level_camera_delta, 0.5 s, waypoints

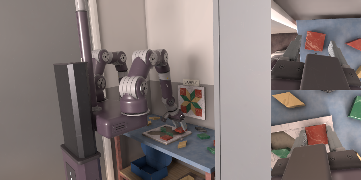R 258 478 1287, 36 89 27, 61 -1 -79, 53. L -139 481 1508, -19 89 42, 91 0 42, 72. Base. Camera 527, -1 16 99, 100 8 0

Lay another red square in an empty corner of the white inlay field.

R502500499500500500490 L501500500500500500500
